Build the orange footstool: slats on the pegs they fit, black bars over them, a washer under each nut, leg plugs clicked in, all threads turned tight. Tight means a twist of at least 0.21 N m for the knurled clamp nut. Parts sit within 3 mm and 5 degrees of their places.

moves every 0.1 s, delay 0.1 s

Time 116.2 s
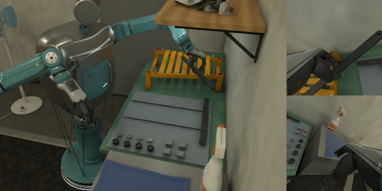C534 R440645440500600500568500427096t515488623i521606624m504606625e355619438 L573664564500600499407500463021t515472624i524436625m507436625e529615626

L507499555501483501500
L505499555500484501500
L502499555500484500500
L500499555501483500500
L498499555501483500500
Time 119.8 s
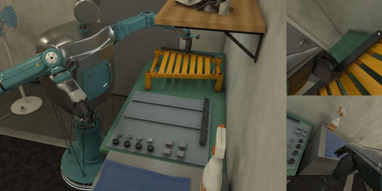C534 R440645440500600500568500427096t515488623i521606624m504606625e355619438 L573675645500600501467501406020t516471624i524436626m507436625e505627663

L500502499
hold
hold
L500502500
L500504500t502483495i498509497m499507497
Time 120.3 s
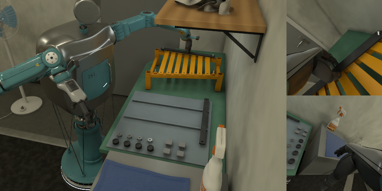C534 R440645440500600500568500427096t515488623i521606624m504606625e355619438 L573677645500600501467501406020t516471624i524436626m507436625e505627663

L500503500t501494499i499503499m500502499
Lt500501500i500499500m500499500
L500502500500500500500t500502500
Lt500503500i500499500m500499500
Lt500503500i500498500m500499500
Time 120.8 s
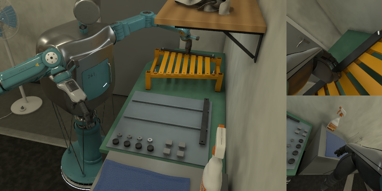C534 R439645440500600500568500427096t515488623i521606624m504606625e355619438 L573677645500600501467501406024t516472623i524434626m507433625e505627663

Lt500504500m500498499
Lt500504500
Lt500505501m500499500
L500501500
L500500500t501505501
L500494500t501505501i500499500
L500487499
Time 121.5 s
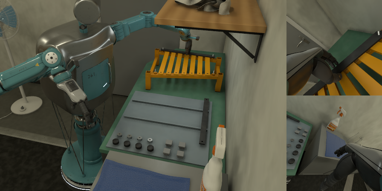C534 R440645440500600500568500427096t515488623i521606624m504606625e355619438 L573676645500600501467501406031t516478624i524432626m507431625e505627663

L499480494500502500500t499499500i500498499
L500476487500504500500m500499500
L500482477500507500500t499497500
L501491466500510500500
L501497456501513500500
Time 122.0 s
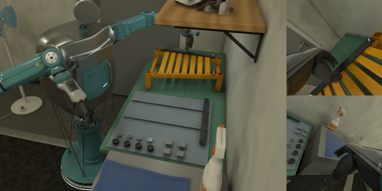C534 R439645440500600500568500427096t515488623i521606624m504606625e355619438 L573667635501600501457501409031t516476624i524430625m507431625e508625661

L501499449500515500500e518492484
L501499446500516501500e519490481
L501499446500516501500e520490478
L501499446500517500500e519491476
L501499446499517500500e517491476
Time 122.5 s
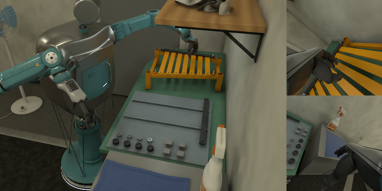C534 R439645440500600500568500427096t515488623i521606624m504606625e355619438 L574667610500600502435501424031t516476624i524430625m507430625e516622652

L501499446499516500500e518491472
L501499446499516500500e517492470
L501498445499516500500e516492468
L501499446499517501500
L501499446499517500500
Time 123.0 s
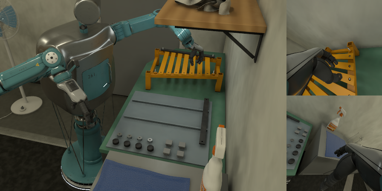C534 R439645440500600500568500427096t515488623i521606624m504606625e356619437 L575666577500600501414500450031t516476624i524430625m507430625e527616633

L501500446499516500500
L501504446499516500500
L501509447500516500500e508499465
L501515449500516500500e506501466
L501518449499515499500e505505465
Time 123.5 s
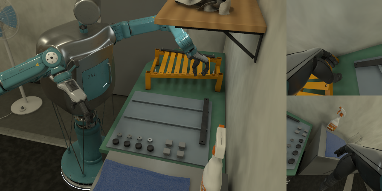C534 R440644440500600500568500427096t515488623i521606624m504606625e355619438 L575669548499600501403500478031t516476624i524430625m507430625e532616614

L501520450499515499500e504509464
L501520450500515500500e502511463
L501519449499516500500e500511462
L501519450499516499500e497510464
L502519451499515499500
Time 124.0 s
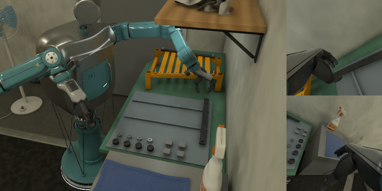C534 R440645440500600500568500427096t515488623i521606624m504606625e356619437 L576679523499600500400499504031t516476624i524430625m507430625e533620597

L502519453499514500500
L501522461499512500500
L501524470500509499500
L501524482500505499500
L501522492499503499500
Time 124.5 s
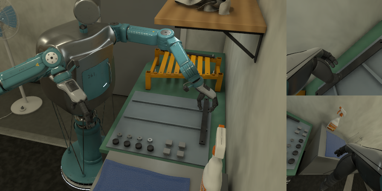C534 R439645440500600500568500427096t515488623i521606624m504606625e355619438 L576691502499600501403499525031t516476624i524430625m507430625e528629576

L501516499
L501511500
L501506500
L500504500
hold
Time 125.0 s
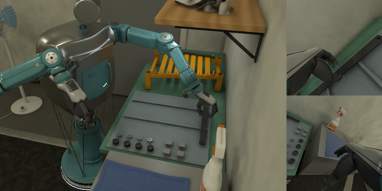C534 R440645440500600500568500427096t515488623i521606624m504606625e355619438 L576697501500600500404500527031t516476624i524430625m507430625e528633576

L500501501
hold
hold
hold
L500506500
L500511500
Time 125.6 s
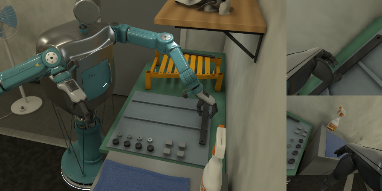C534 R439645440500600500568500427096t515488623i521606624m504606625e355619438 L576698502500600500404500527031t516476624i524430625m507430625e528633576

L500512500
L500510500500499500500
L500506500
L500503500
hold
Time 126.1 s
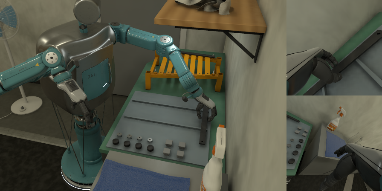C534 R439645440500600500568500427096t515488623i521606624m504606625e355619438 L576702502500600500403500526031t516476624i524430625m507430625e527636575

hold
Lt500498500i499501500m499502500
Lt500496500i499504500m499505500
L500501500
Lt499496500i500504500m500504500
Lt499501500i500503500m500499500
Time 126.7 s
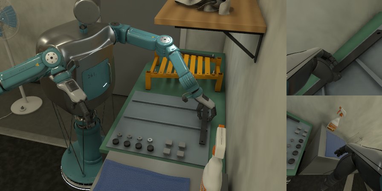C534 R439645440500600500568500427096t515488623i521606624m504606625e355619438 L576703502500600500403500526024t515473624i524434625m506434625e527636575

Li500503500
Lt500496499i500501500m500502499
Lt501486497i499504499m500507498
Lt502478493i499508497m500511496
Lt502477493i499510497m500511496
Li499511497m499512496
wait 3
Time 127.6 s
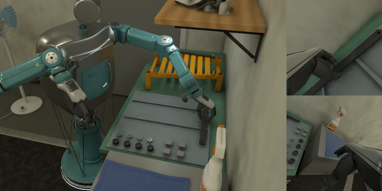C534 R440645440500600500568500427096t515488623i521606624m504606625e355619438 L576703502500600500403500526021t515471624i524436625m506435625e527636575

L500490500e502491500
L500479500
L501466500
L500457500
L500449500
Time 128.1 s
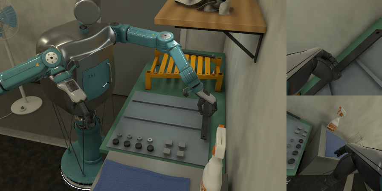C534 R440645440500600500568500427096t515488623i521606624m504606625e355619438 L576690502500600500403500526021t515471624i524435625m506436625e529629577

L499446501501501500500e501471505
L498447507501504500500e502470514
L497452515500508500500e505474526
L495468526500513501500
L492485533500517501500
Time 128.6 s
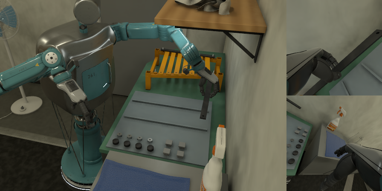C534 R439645440500600500568500427096t515488623i521606624m504606625e355619438 L575666506501600500406501534021t515471624i524435625m506436625e530617583

L492496537500519500500
L492499537500519500500
L492499537500519501500
L492500537500519501500
L492500538500519500500
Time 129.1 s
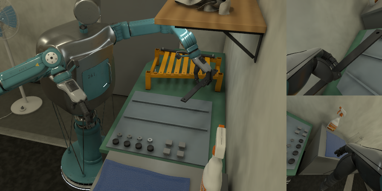C534 R440645440500600500568500427096t515488623i521606624m504606625e355619438 L571664526500600500423500564021t515471624i524435625m506436625e533617610

L492499538500519500500
L491499537501519501500
L492500537501519501500
L492500537500520501500e487503533
L492500537500520501500
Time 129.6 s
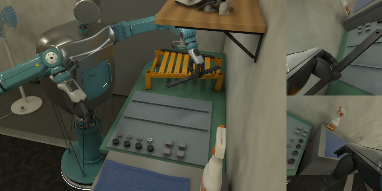C534 R440645440500600500568500427096t515488623i521606624m504606625e355619438 L566664548500600500454500589021t515471624i524435625m506436625e526621635

L492499537500519500500
L492500537500519500500
L492499537500519501500
L492499536501518501500
L493499533501517501500
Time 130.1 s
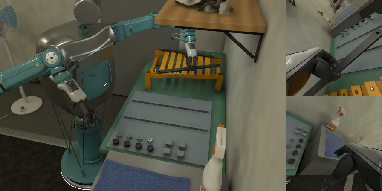C534 R440645440500600500568500427096t515488623i521606624m504606625e355619438 L561663567501600499487501599021t515471624i524435625m506436625e519623649

L494501529501515501500
L495504523500512500500
L497508517500508500500
L498510509501505501500
L499509503
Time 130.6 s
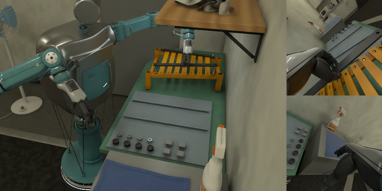C534 R440645440500600500568500427096t515488623i521606624m504606625e355619438 L559666578500600499506501600021t515471624i524435625m506436625e515625653

L500506501
L500503501
L500501500
hold
hold
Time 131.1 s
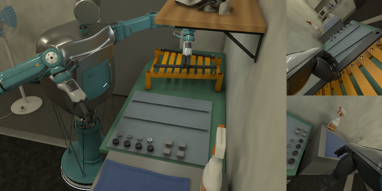C534 R440645440500600500568500427096t515488623i521606624m504606625e355619438 L559668579500600500507500600021t515471624i524435625m506436625e515625653

L500500500
hold
hold
L500502500
L500506500499501499500
L500508500
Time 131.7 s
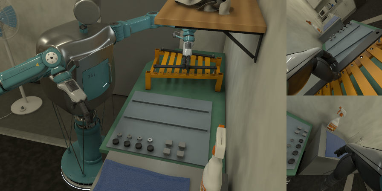C534 R440645440500600500568500427096t515488623i521606624m504606625e355619438 L559670579500600500508500600021t515471624i524435625m506436625e515625654

L500507500
L500506500
L500505500
L500504500
L500504500
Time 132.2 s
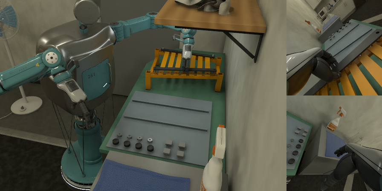C534 R440645440500600500568500427096t515488623i521606624m504606625e355619438 L559673579501600499508501600021t515471624i524435625m506436625e515626654

L500503500
hold
hold
hold
L500503500
L500506500t501478493m500511495
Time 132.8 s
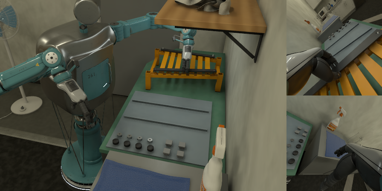C534 R440645440500600500568500427096t515488623i521606624m504606625e355619438 L559674579501600499508501600021t515471624i524435625m506436625e515626654

L500507500
L500507500t500483495i499507498m500509496
L500504500499500500500t500494499i500502499m500503499
Lt500501500i500499500m500499500
Lt500501500i500499500
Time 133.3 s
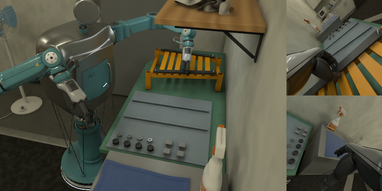C534 R439645440500600500568500427096t515488623i521606624m504606625e355619438 L559677578501600499508501600022t515472624i524435625m506435625e515627654

Lt500502500i500498500m499498500
Lt500503500i500498500m499498500
Li500498500m499498500
Lt500504500i500499500
Lm500499500
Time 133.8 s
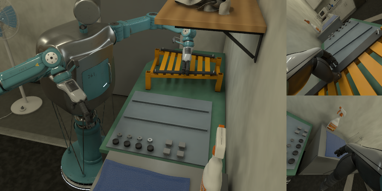C534 R439645440500600500568500427096t515488623i521606624m504606625e355619438 L559677578501600498508502600027t515473624i524432625m505432626e515627654

hold
L499501501m501500500
L499495501t500498500i500501500m501503499
L499488500t501493499i499503499m501504498
L498479497t501490498i499505499m500505498
L494475492t500502501i500500501m500498501
